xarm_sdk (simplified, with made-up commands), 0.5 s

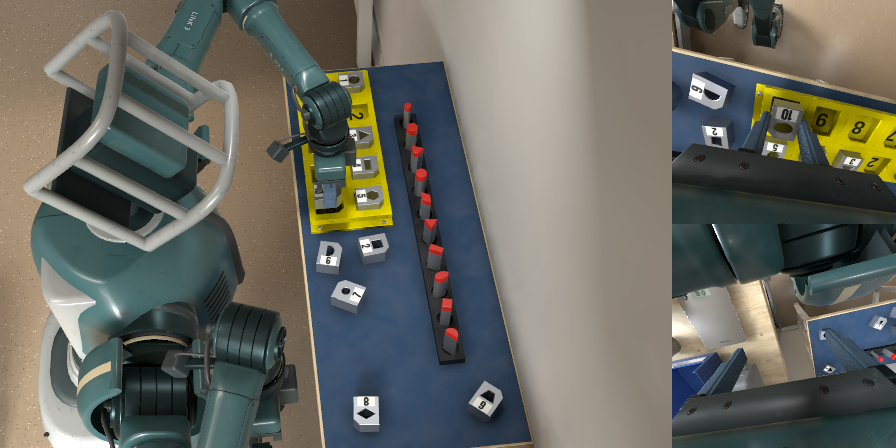R 180 -281 304, 0 0 -100, 0 100 0, 110. L 312 262 36, -1 -1 -100, 1 100 -1, 38. Base. Camera 218 -812 1429, 6 58 -81, 99 -11 -1
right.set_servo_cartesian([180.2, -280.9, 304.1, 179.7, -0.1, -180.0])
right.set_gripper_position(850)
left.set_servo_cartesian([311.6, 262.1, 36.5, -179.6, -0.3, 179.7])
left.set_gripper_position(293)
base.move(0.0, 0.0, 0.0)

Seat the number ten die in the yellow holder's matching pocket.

right.set_servo_cartesian([179.9, -281.1, 304.0, 179.8, -0.1, -180.0])
left.set_servo_cartesian([313.5, 260.4, 30.5, -180.1, -0.2, 179.8])
left.set_gripper_position(222)
base.move(0.0, 0.1, 0.0)
